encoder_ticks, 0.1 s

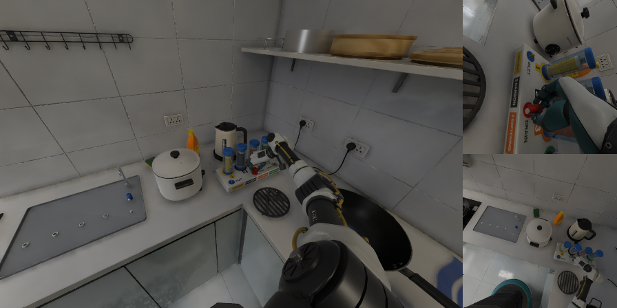R joints 25 61 56 87 -69 -87, 449 -653 882, 24 -23 -94, 69 72 0, 14, tips 15 33 124, 24 62 125, 6 61 126, -10 43 56, -22 42 51. Torso joints 347. Base. Head -45 34. Camera 71 -70 1465, 57 -59 -58, -71 -71 2
2334,2744,2683,3042,1261,1054,14,15,33,124,24,62,125,6,61,126,-10,43,56,-22,42,51,347,0,0,2048,1535,2433

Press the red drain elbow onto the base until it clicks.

2337,2743,2680,3041,1259,1051,0,17,50,118,22,53,122,6,51,121,-10,44,55,-22,42,51,347,0,0,2048,1536,2434
